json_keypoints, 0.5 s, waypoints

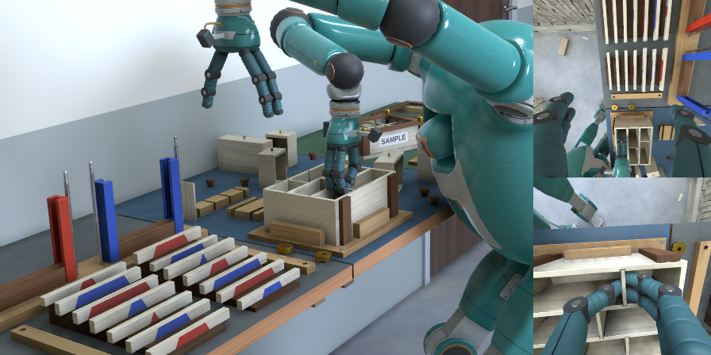R 358 45 101, 4 6 -100, 72 70 7, 0, tips 0 -6 144, 12 9 146, -12 10 145. L 583 247 328, -1 0 -100, 63 -77 -1, 126, tips 0 75 145, 12 -74 147, -12 -74 147. Base. Camera 753 1672 598, -14 -95 -27, -99 16 -5
{"right": {"points": [352.7, 38.7, 221.1, 350.6, 38.4, 100.7, 364.9, 52.3, 102.0], "thumb": [0.0, -6.0, 144.2], "index": [11.5, 9.2, 145.6], "middle": [-11.5, 9.5, 145.4]}, "left": {"points": [583.2, 246.3, 447.8, 628.8, 190.3, 327.3, 536.3, 303.4, 328.4], "thumb": [0.0, 75.1, 145.4], "index": [11.5, -74.0, 146.6], "middle": [-11.5, -74.0, 146.6]}, "base": [0.0, 0.0, 0.000]}

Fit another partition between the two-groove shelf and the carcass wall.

{"right": {"points": [354.1, 38.9, 201.7, 351.5, 38.0, 81.3, 365.8, 51.9, 82.5], "thumb": [0.0, 21.0, 126.3], "index": [11.5, -13.1, 134.0], "middle": [-11.5, -11.8, 134.7]}, "left": {"points": [584.1, 246.6, 447.8, 629.7, 190.6, 327.3, 537.2, 303.7, 328.3]}, "base": [-0.1, 0.1, 0.000]}
